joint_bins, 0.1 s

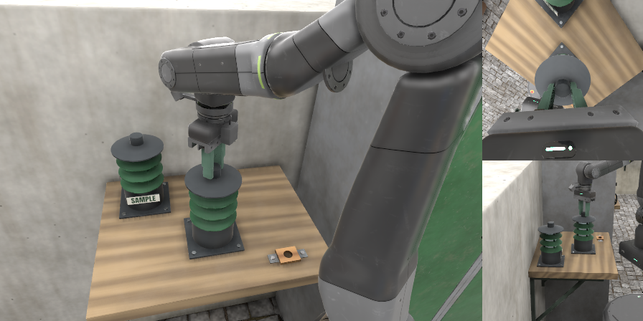R joints -5 15 92 0 74 -17, 457 -32 205, 0 0 -100, 38 -93 0, 31. Torso joints 348. Camera 19 290 596, 61 -56 -56, -64 -77 6

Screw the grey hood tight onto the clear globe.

128 128 128 128 128 169 3 128
